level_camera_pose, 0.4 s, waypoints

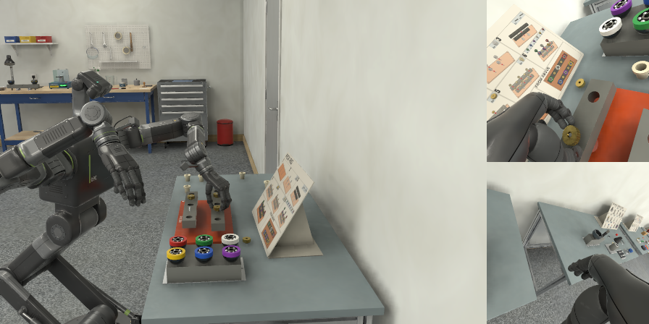R -304 386 1103, 0 100 0, 72 0 -70, 96, tips 15 -12 123, 21 106 124, 4 106 125, -13 107 122, -28 104 102. L -105 612 1606, -1 100 0, -87 -1 50, 33, tips 15 -23 125, 24 -71 125, 6 -71 125, -10 -40 65, -22 -40 58. Base. Camera 706, 0 26 97, 100 1 0
R424596526500600500572500430096t500500500i500500500m500500500r500500500l500500500 L474653651499600500413499550033t500500500i500500500m500500500r500500500l500500500 B500500500

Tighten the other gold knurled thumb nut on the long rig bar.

L474653651500600499406500465034r500500501l500501501
